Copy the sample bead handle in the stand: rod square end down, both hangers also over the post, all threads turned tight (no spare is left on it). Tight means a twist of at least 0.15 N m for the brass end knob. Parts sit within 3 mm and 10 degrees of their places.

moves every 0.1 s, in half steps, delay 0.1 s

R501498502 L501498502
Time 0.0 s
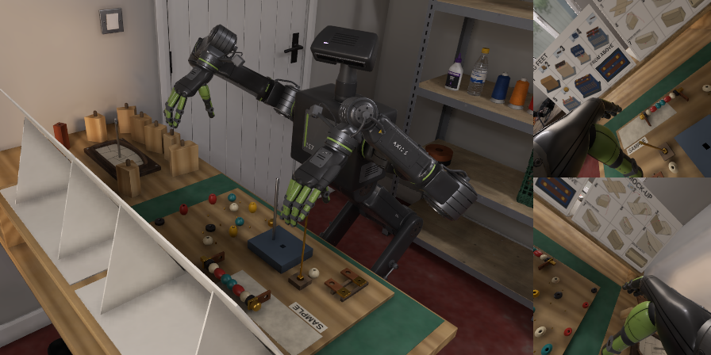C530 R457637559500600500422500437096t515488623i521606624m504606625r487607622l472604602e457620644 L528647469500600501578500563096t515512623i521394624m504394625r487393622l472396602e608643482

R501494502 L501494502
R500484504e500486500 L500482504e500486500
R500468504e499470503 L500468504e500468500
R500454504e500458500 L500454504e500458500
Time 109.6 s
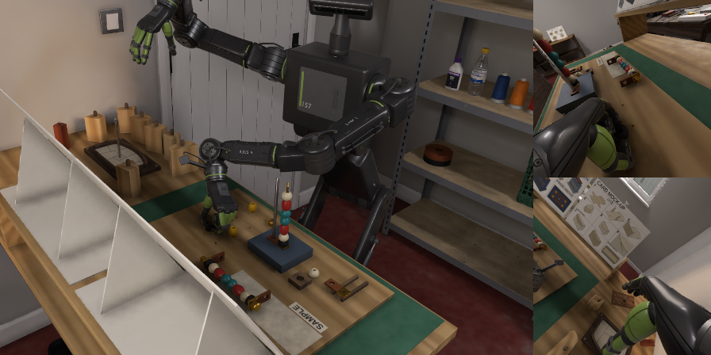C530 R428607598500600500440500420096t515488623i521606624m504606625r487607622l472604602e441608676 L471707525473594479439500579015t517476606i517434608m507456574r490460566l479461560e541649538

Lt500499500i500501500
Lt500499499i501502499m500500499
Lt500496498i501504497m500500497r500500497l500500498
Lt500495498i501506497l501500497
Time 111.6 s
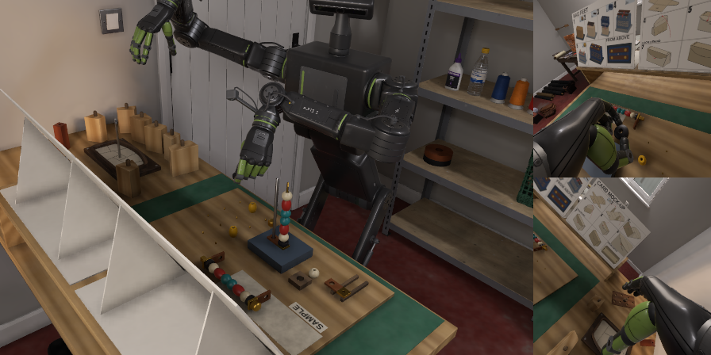C530 R428607598500600500440500420096t515488623i521606624m504606625r487607622l472604602e441607676 L491657514466594502506500600011t518472607i518436608m507455563r490458556l478458551e579623508

L587464463500538500500e626492489
Re501504496 L588482464500536500500e622506496
L584490466500534500500
L569498472500528500500
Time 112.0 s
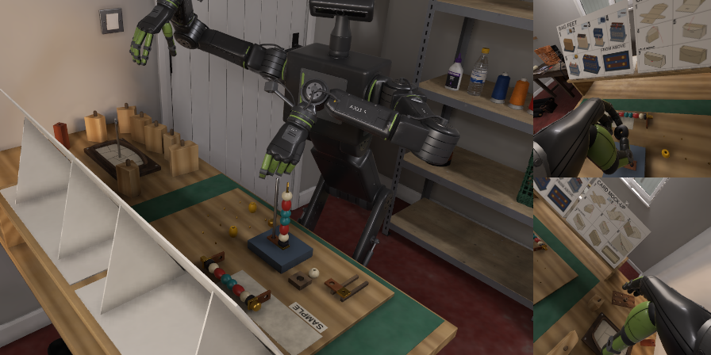C530 R428607598500600500440500420096t515488623i521606624m504606625r487607622l472604602e441608676 L508650506467594512533500594011t518472607i518436608m507455563r490458556l478458551e605622505

L548514480502520499500
L528510488500512500500
L512504497
hold
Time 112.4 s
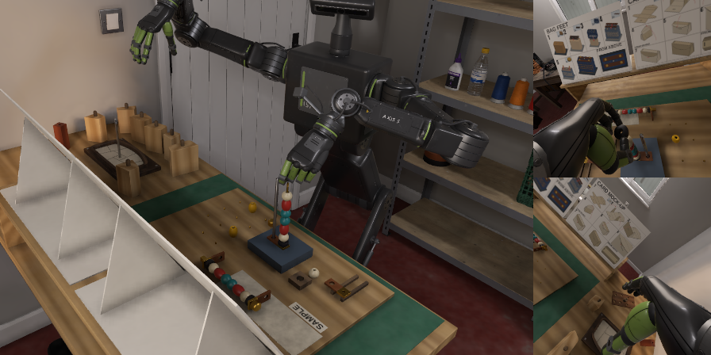C530 R429606598500600500440500420096t515488623i521606624m504606625r487607622l472604602e441607676 L519651502469594517548500588011t518472607i518436608m507455563r490458556l478458551e620624507

hold
hold
L502502501
L501508502
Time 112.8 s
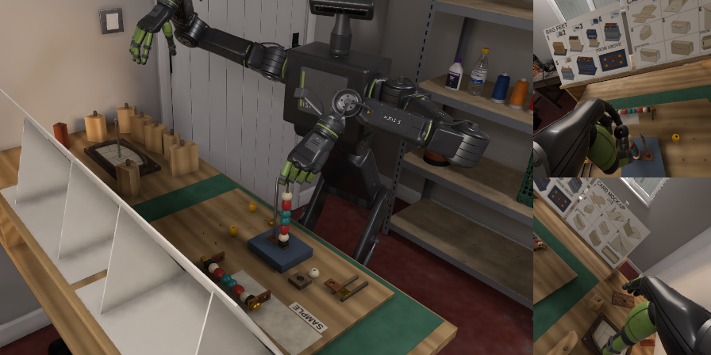C530 R428607598500600500440500420096t515488623i521606624m504606625r487607622l472604602e441607676 L519651502470594517548500588011t518472607i518436608m507455563r490458556l478458551e621624507

L501512502
L502514501
hold
L502502501
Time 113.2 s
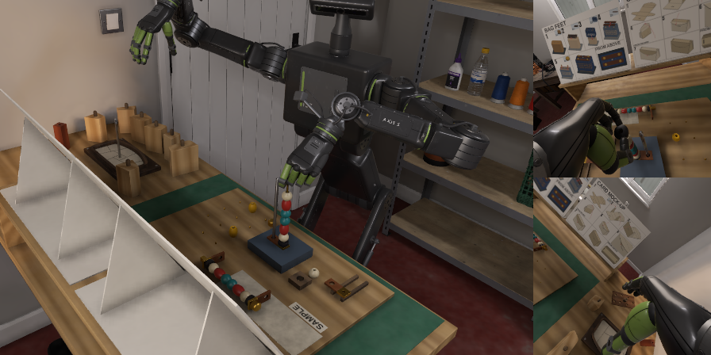C530 R428607598500600500440500420096t515488623i521606624m504606625r487607622l472604602e441607676 L519653502470594516548500588011t518472607i518436608m507455563r490458556l478458551e621625508

hold
hold
L502508501t500495498i501509496r500499500
L502516501t500494497
L502520501
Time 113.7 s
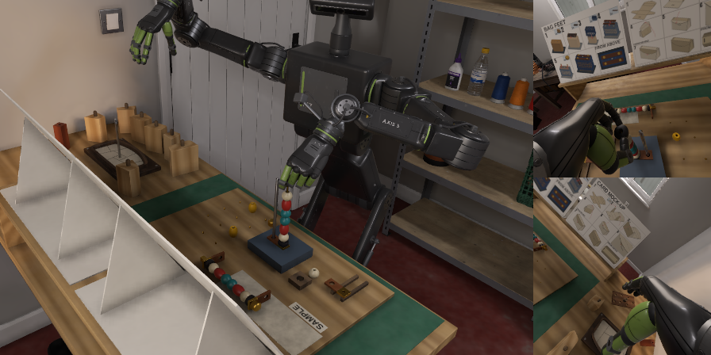C530 R428607598500600500440500420096t515488623i521606624m504606625r487607622l472604602e441607676 L519654502470594517548500588011t518472607i518436608m507455563r490457556l478458551e621626508

L502518499t500496498i501507497
L502510501t500499499i500503499
L502502501t500501500i500499500
Lt500504501i500497500
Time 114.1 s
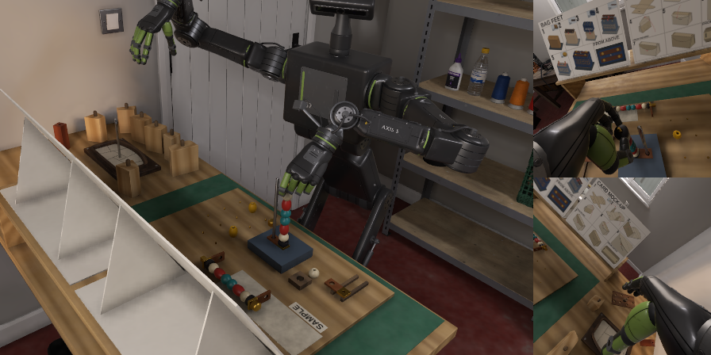C530 R428607598500600500440500420096t515488623i521606624m504606625r487607622l472604602e441607676 L519658502470594517548500588011t518472607i517436608m507455563r490457556l478458551e622627508

Lt499506500i499495500
Lt497510500i499489499m500501505r500502503l500501501
Lt499506499i499492499m500501506r500501503l500502505
Lt500502499i500496499m500500506r500502506l500501504
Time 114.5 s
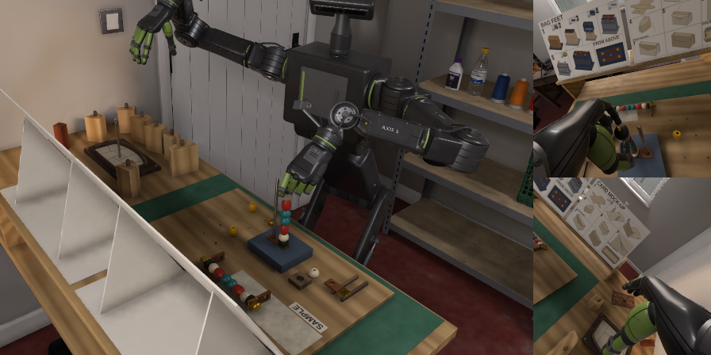C530 R428607598500600500440500420096t515488623i521606624m504606625r487607622l472604602e441607676 L519658502470594517548500588019t517477607i517431608m507455563r490457556l478458551e622628508

L504498499t501497500i500501500m499500507r500501508l501501506
L514498492500504500500t500497500i500503500r500501505
L527500484502508501500t500497500i500503500r500500503
L541510468503512503500i500502499m500500501
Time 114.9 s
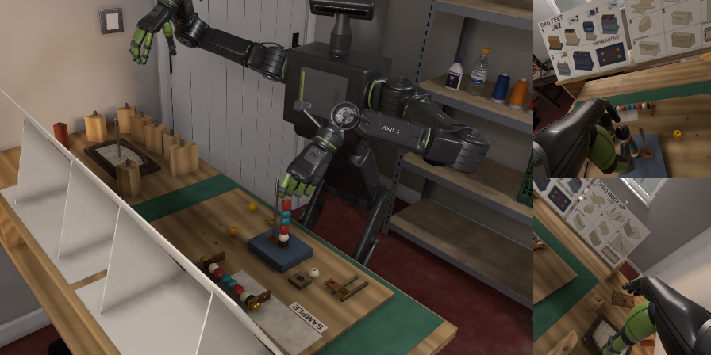C530 R428607598500600500440500420096t515488623i521606624m504606625r487607622l472604602e441607676 L520658501470594517549500587023t516480607i516426608m506456573r490460565l479461558e623628508

L551526454504518505500i500501500l500500501
L557544446504522505500i500503500l501500500e560508527
L556556442506524505500t500501500i500500501l500500501e551508525
L557558444506524507500t501500500
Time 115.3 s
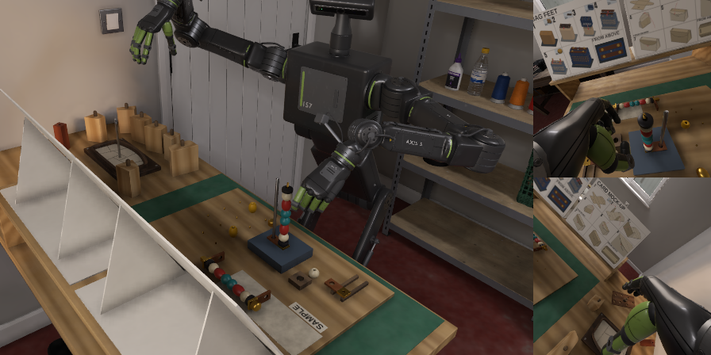C530 R429606598500600500440500420096t515488623i521606624m504606625r487607622l472604602e441607676 L530664492470593523559499581020t516478606i517429607m506456574r490459566l479461559e635629513

L559558444504524507500i500499500
L559558444504520505500
L555558445501516504500
L553562445501510502500t499500500
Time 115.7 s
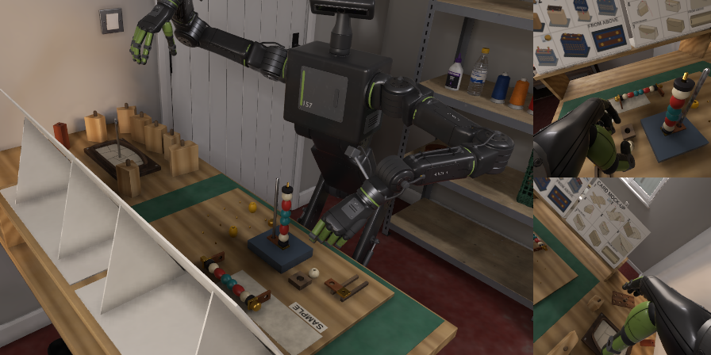C530 R429607598500600500440500420096t515488623i521606624m504606625r487607622l472604602e441607677 L542677480470590532572499570020t517478606i517428608m506456574r490459566l479461560e642632517

L549564446
L542562450
L535556457
L523544471
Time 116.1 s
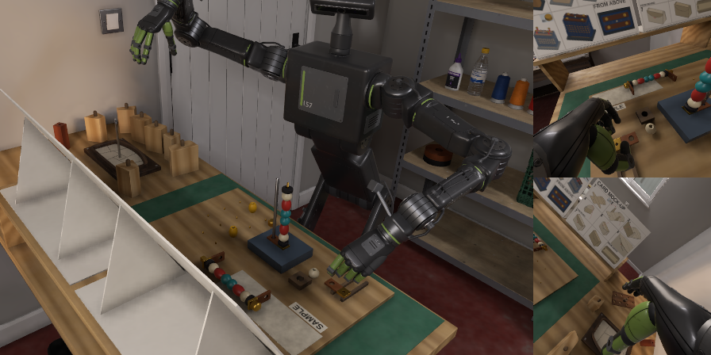C530 R429606598500600500440500420096t515488623i521606624m504606625r487607622l472604602e441607677 L553691468471590533574499567020t516478606i517428608m506456574r490459566l479461560e641637517

L515532485
L505514496
L502502499
hold
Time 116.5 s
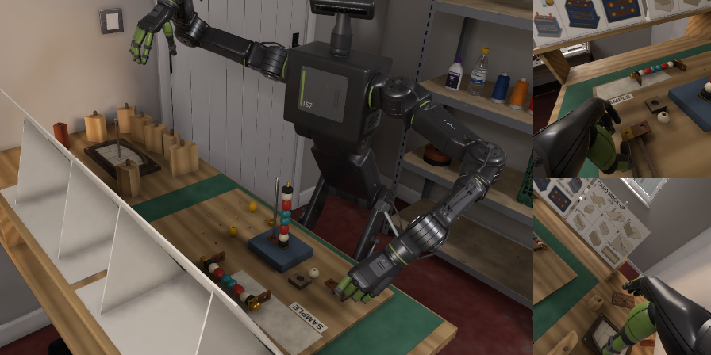C530 R429606598500600500440500420096t515488623i521606624m504606625r487607622l472604602e441607677 L556698464471590533574499567020t516478606i517428608m506456574r490459566l479461560e639640517

hold
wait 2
L499496502
hold
hold
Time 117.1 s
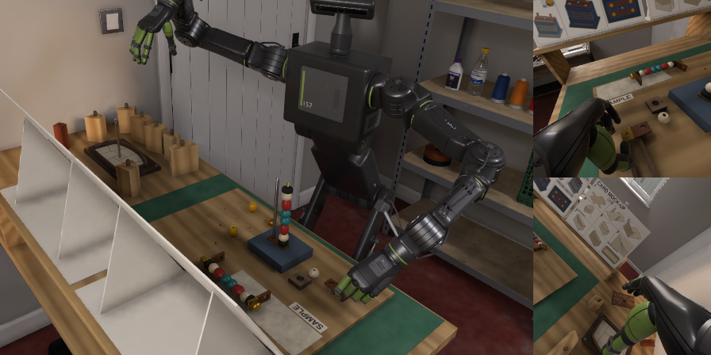C530 R429606598500600500440500420096t515488623i521606624m504606625r487607622l472604602e441607677 L556698464471590533574499567020t516478606i517428608m506456574r490459566l479461560e639640517

hold
L496504507
L493512510501502502500
L490520515
L487522514
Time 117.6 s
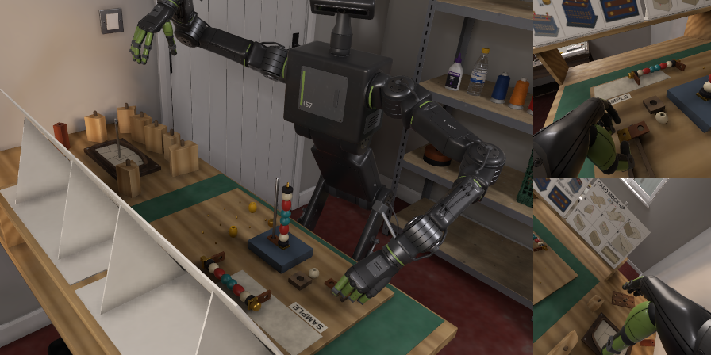C530 R429606598500600500440500420096t515488623i521606624m504606625r487607622l472604602e441607677 L555700465471590533575500566020t516478606i517428608m506456574r490459566l479461560e639641516

L491522511498500501500
L498518507e494502495
L501510504
hold
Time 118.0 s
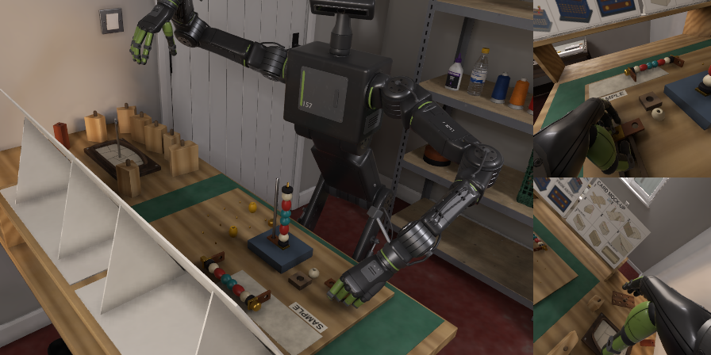C530 R429607598500600500440500420096t515488623i521606624m504606625r487607622l472604602e441607676 L553705467471590533575500566020t516478606i517428608m506456574r490459566l479461560e638642516

hold
Lt501495500i501505500
hold
Li501505500
Li500505500
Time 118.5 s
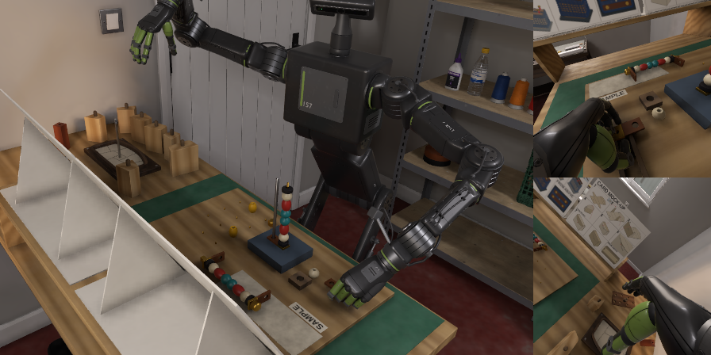C530 R429606598500600500440500420096t515488623i521606624m504606625r487607622l472604602e441607676 L553705467471590533575500566015t517474606i518432608m506456574r490459566l479461560e638642516

Lt500499500i500505500
Lt500498500i500505500
Lt500500499i500501499l500500499
Lt500497498i501503498m500500498r500500498l500500498
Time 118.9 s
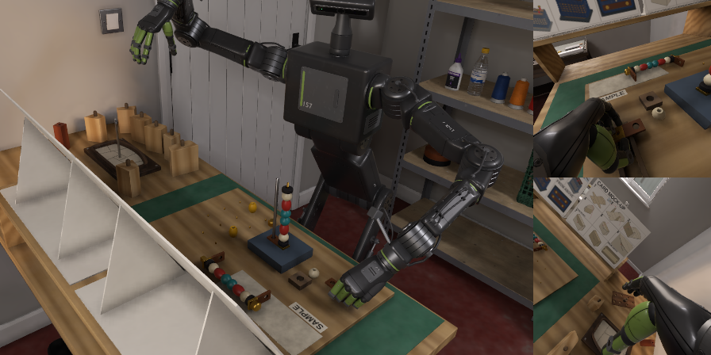C530 R429606598500600500440500420096t515488623i521606624m504606625r487607622l472604602e441607676 L553705467471590533575500566011t517473607i518436608m506456574r490459566l479461560e638642516

Lt500494497i501506496m500500497r500500497l501500497
Lm500500497
L501496502t501493498i501508497m500500497r500500497l501499497
L499484502m500500497r500500497
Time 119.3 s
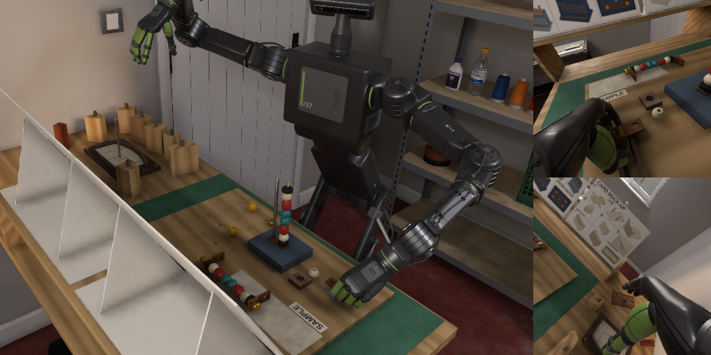C530 R429606598500600500440500420096t515488623i521606624m504606625r487607622l472604602e441607676 L553705467471590533575500566009t517471606i518437607m506456571r490460563l479461557e638642516

L494466508m500500497l500500498
L483444521m500500497r500500497l500500498
L475428534
L466416541m500500497r500499497l500499498
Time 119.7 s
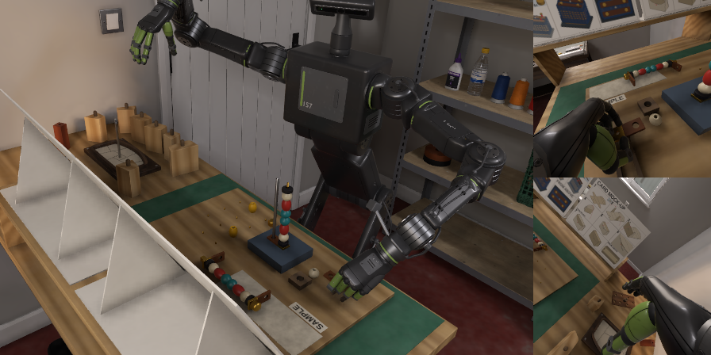C530 R429606598500600500440500420096t515488623i521606624m504606625r487607622l472604602e441607676 L551699469471590533575500566009t518470606i518437608m506456567r491460560l479460554e640639516

L462410542
L460406541
L461406538t500494497m500499498r499499499l500499498
L460404536e484472488
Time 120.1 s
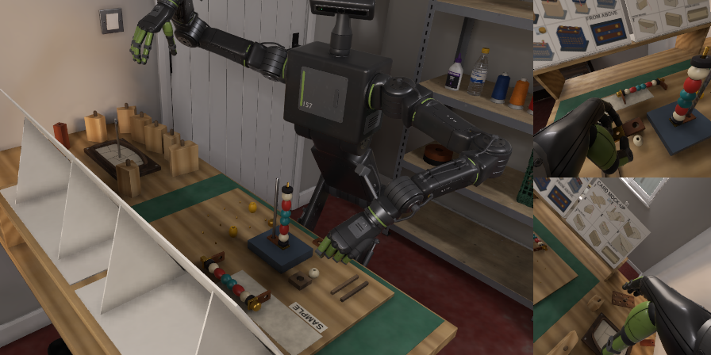C530 R429606598500600500440500420096t515488623i521606624m504606625r487607622l472604602e441607676 L543680477470590533575501566009t518470606i518437608m506456564r491459557l479459552e641634516

L462404534
L462404534r500499499
L458408535500500500500
L454422542
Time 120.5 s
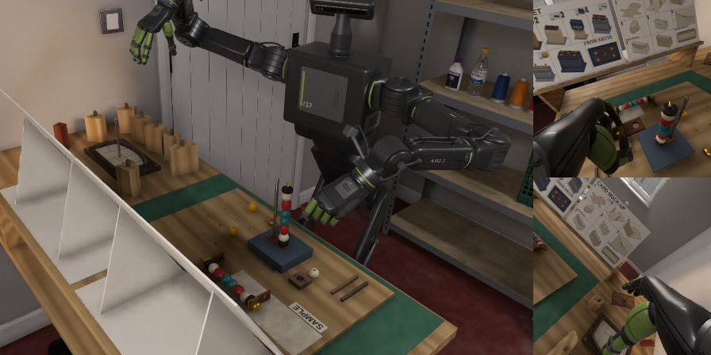C530 R429607598500600500440500420096t515488623i521606624m504606625r487607622l472604602e441607676 L534660484470590533575501566009t518470606i518437608m506455563r490458556l478458551e637629514

L451444554
L450474566
L453498570
L466512556e478496490
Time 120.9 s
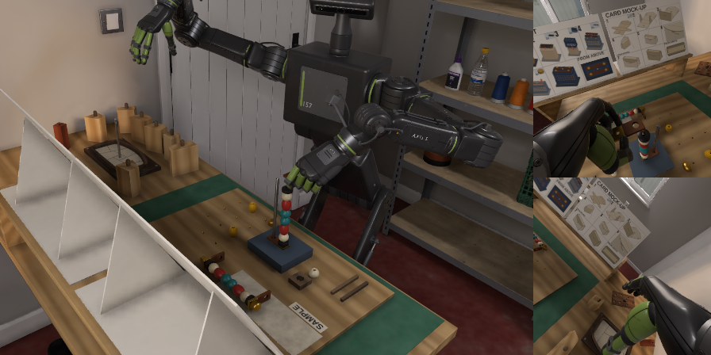C530 R428607598500600500440500420096t515488623i521606624m504606625r487607622l472604602e441607676 L524648495471590533575500566009t518470606i518437608m506455563r490457556l478458551e629625510

L481516535
L494508516
L500504506500500500500
L502498501
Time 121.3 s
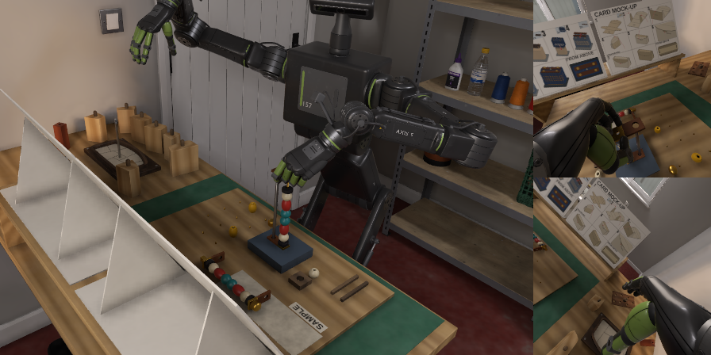C530 R428607598500600500440500420096t515488623i521606624m504606625r487607622l472604602e441607676 L518651503471590533575500566009t518470606i518437608m506455563r490457556l478458551e626625509

hold
hold
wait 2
L504498501
hold
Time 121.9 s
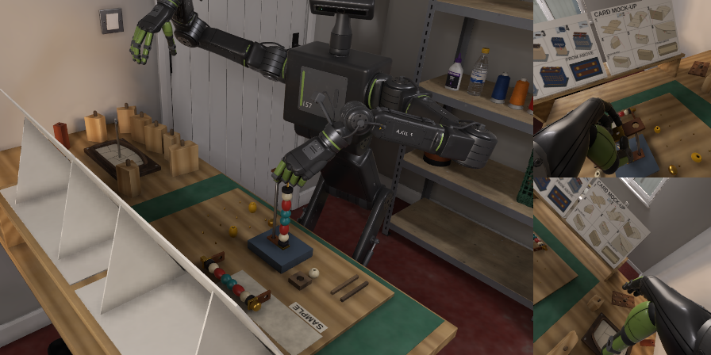C530 R428607598500600500440500420096t515488623i521606624m504606625r487607622l472604602e441607676 L518651503471590533575500566009t518470606i518437608m506455563r490457556l478458551e626625509

hold
hold
L500500500496500499500
L500502500494500500500
L500506500491500498500
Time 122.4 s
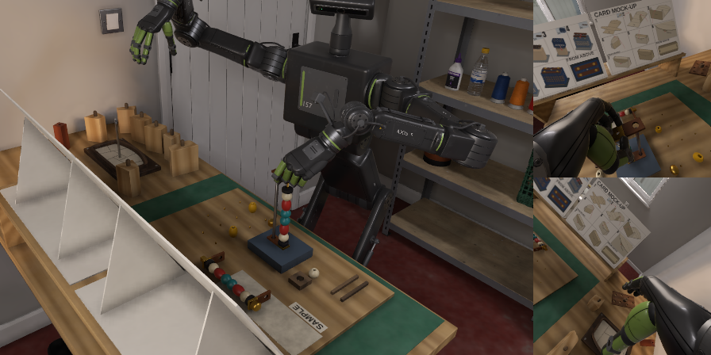C530 R428607598500600500440500420096t515488623i521606624m504606625r487607622l472604602e441607676 L518651503471590531575501566009t518470606i518437608m506455563r490457556l478458551e626625509

L499510498491500498500
L500514500
L502516501498500501500
L502512501
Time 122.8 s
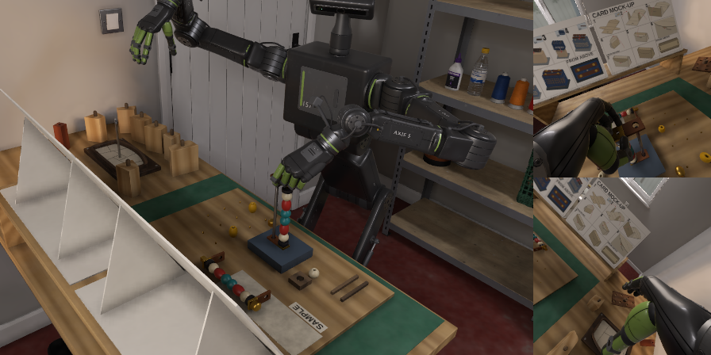C530 R428607598500600500440500420096t515488623i521606624m504606625r487607622l472604602e441607676 L518654503472592527575504566009t518470606i518437608m506455563r490457556l478458551e626626509

hold
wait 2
L502500501
L502502501t499496498i501507497
L502502501t500499499i501502499
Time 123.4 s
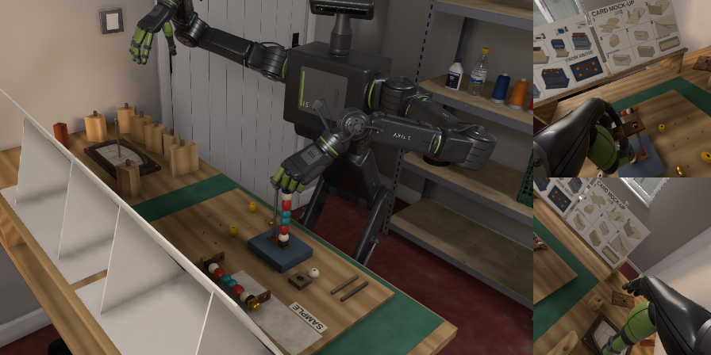C530 R428607598500600500440500420096t515488623i521606624m504606625r487607622l472604602e441607676 L518656503472592527575504566009t518470606i518437608m506455563r490457556l478458551e626626509

Lt500501500i500499500
Lt500504501i500497500
Lt499506501i499496500
Lt499508500i499493499m500501505r500500503l500501504
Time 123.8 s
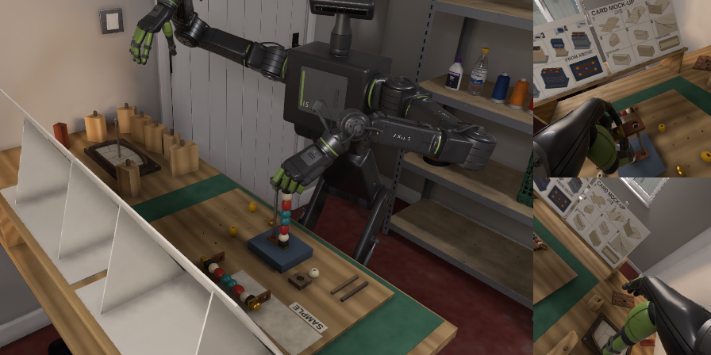C530 R428607598500600500440500420096t515488623i521606624m504606625r487607622l472604602e441607676 L518656503472592527575504566011t518471606i518435608m506455563r490457556l478458551e626627509

Lt499504500i499495500m500502507r500501504l500501503
Lt500501499m500502507r500502507l501502506
L502496501m500500506r500501504l500501503
L504484505497502497500m500499504r500499503l500500503
